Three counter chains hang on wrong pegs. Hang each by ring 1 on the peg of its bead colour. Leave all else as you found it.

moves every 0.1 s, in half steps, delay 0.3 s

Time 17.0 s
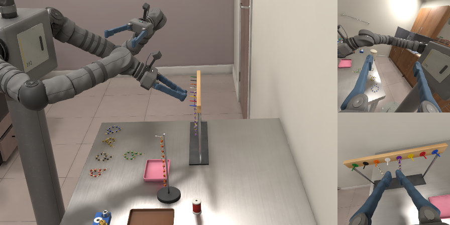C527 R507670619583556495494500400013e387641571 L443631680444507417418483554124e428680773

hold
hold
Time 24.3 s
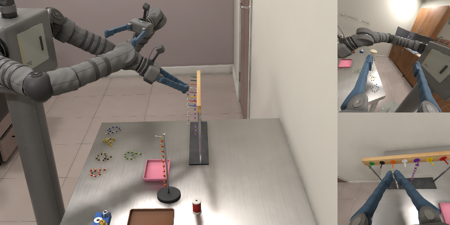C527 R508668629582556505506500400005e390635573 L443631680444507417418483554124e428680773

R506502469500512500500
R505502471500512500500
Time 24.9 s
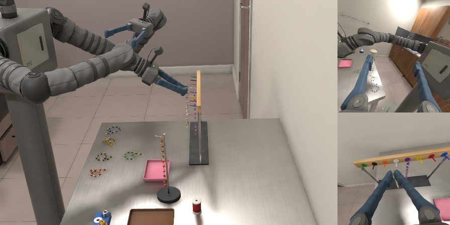C527 R508668623583556498498500400005e389635572 L443631680444507417418483554124e428680773

R501500498
hold
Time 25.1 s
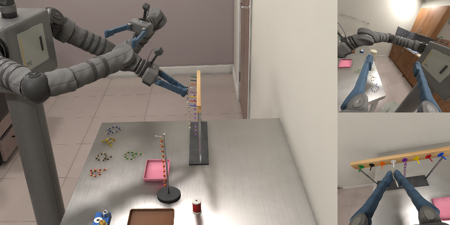C527 R508668621583556496495500400005e389635572 L443631680444507417418483554124e428680773

hold
R504502501
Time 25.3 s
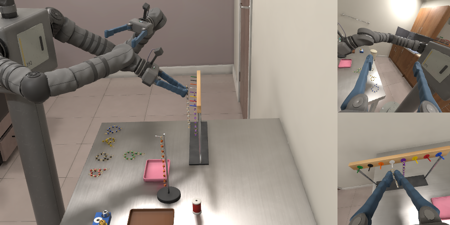C527 R508668620583556495494500400005e389635572 L443631680444507417418483554124e428680773

R510502500
R518504499
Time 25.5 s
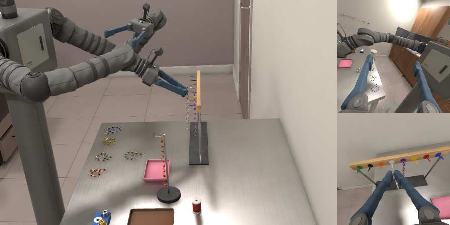C527 R508668620583556495494500400005e389635572 L443631680444507417418483554124e428680773

R521504499
R521504499
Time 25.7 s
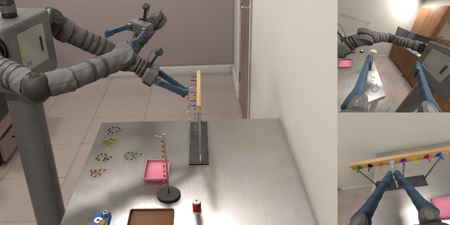C527 R508668620583556495494500400005e389635572 L443631680444507417418483554124e428680773

R520502500
R518502499
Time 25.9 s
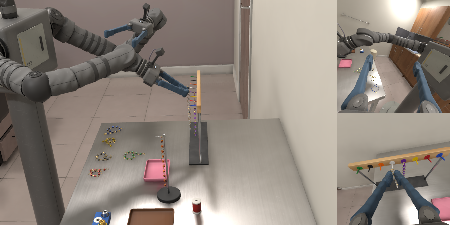C527 R510669620583556495494500400005e389635573 L443631680444507417418483554124e428680773

R518504499e510496510
R514506498
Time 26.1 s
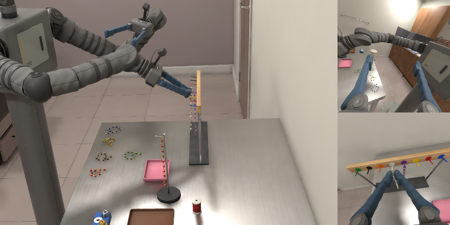C527 R511669620583556495494500400005e390635574 L443631680444507417418483554124e428680773

R510506500500500500507
hold
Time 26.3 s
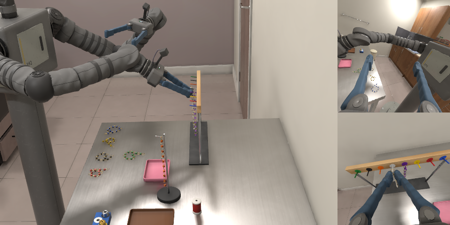C527 R513669620583556495494500400005e391635575 L443631680444507417418483554124e428680773

hold
hold
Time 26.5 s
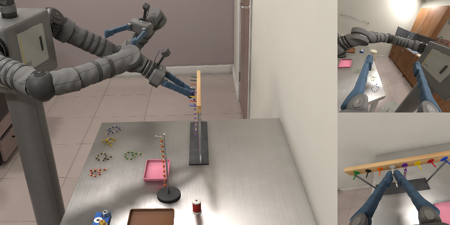C527 R515670620583556495494500400005e392635576 L443631680444507417418483554124e428680773

hold
hold
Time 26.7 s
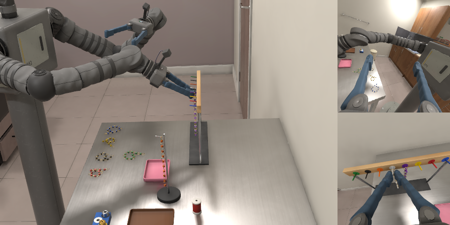C527 R515670620583556495494500400005e392635576 L443631680444507417418483554124e428680773

hold
hold
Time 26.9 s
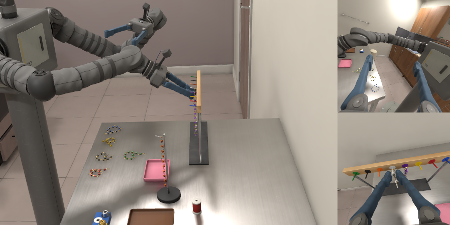C527 R515670620583556495494500400013e392635576 L443631680444507417418483554124e428680773

hold
R492500501
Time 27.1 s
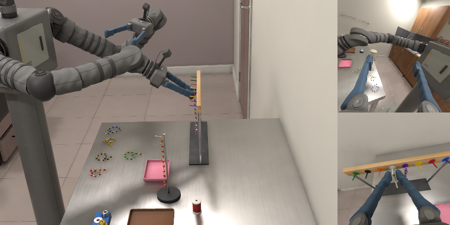C527 R515670620583556495494500400013e392635576 L443631680444507417418483554124e428680773

R480500500
R464500500
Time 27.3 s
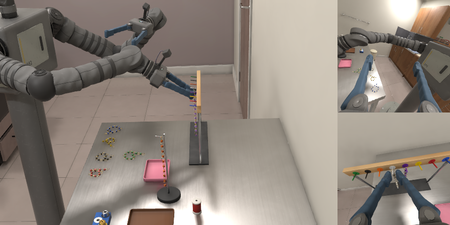C527 R515670620583556495494500400013e392635576 L443631680444507417418483554124e428680773

R454500500
R457500490
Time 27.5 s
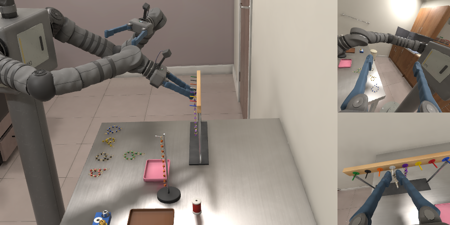C527 R515670620583556495494500400013e392635576 L443631680444507417418483554124e428680773

R464500472500502500500
R468500440500504500500
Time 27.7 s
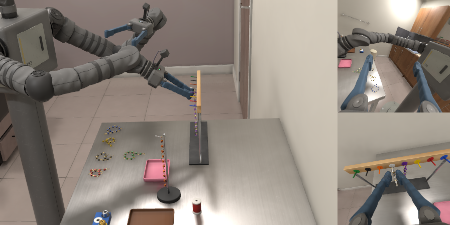C527 R512670620583556495494500400013e391635574 L443631680444507417418483554124e428680773

R466500410502506501500
R460500385502506501500
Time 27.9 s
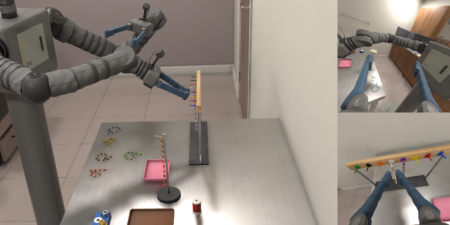C527 R508670620583556495494500400013e388635572 L443631680444507417418483554124e428680773

R457500370500508500500e425494437
R453500365500508500500
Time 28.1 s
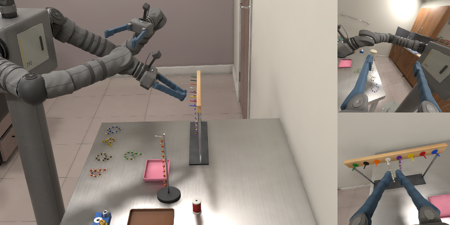C527 R506670616583556494493500400013e386635569 L443631680444507417418483554124e428680773

R453500362500510500500
R453500362500510500500
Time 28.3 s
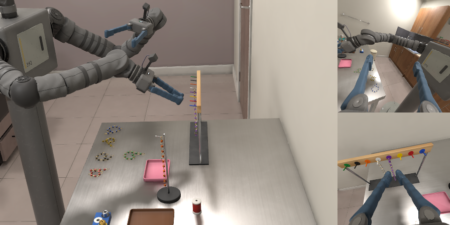C527 R503670607582556493491500400013e380636564 L443631680444507417418483554124e428680773

R454500360500510500500
R454500360500508500500
